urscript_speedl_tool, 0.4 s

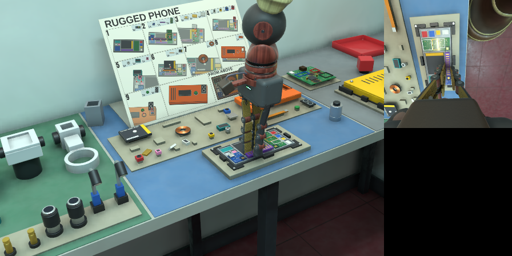R 110 507 818, -4 100 5, 47 6 -88, 12. Camera 545, -3 48 87, 100 6 0

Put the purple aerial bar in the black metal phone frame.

speedl(in_tool([0.001, 0.002, 0.005, -0.05, 0.01, 0.00]), a=5)
rq_move(236)
